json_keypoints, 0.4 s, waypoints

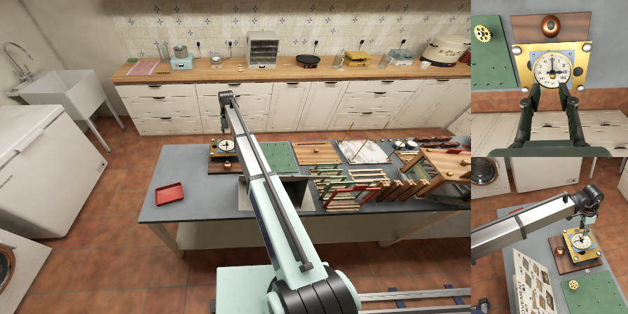R 859 179 215, 0 0 -100, 0 100 0, 34. Base. Head -2 48. Camera 34 167 900, 67 -3 -74, -4 -100 0
{"arm": {"points": [859.2, 179.8, 334.5, 858.7, 152.3, 214.6, 858.8, 206.5, 214.5]}, "base": [0.0, 0.0, 0.000], "head": [-0.043, 0.831]}

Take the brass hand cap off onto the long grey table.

{"arm": {"points": [864.9, 186.9, 322.4, 865.0, 159.8, 202.5, 864.9, 214.0, 202.4]}, "base": [0.0, -0.7, 0.000]}
